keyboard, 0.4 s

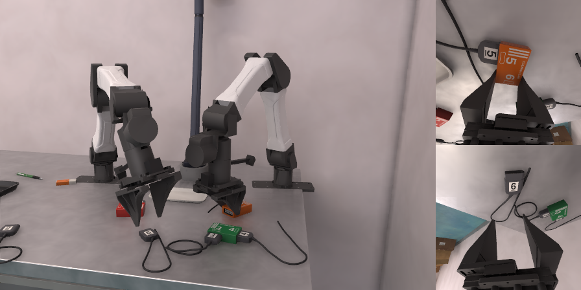R -151 341 736, 32 91 -26, 68 -3 73, 56. L 40 392 904, 1 100 -2, 66 -2 -76, 44. Camera 411, 0 24 97, 100 -1 0

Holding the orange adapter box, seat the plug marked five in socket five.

R> a5 f8 w34 i9 e10 j11 L> x10
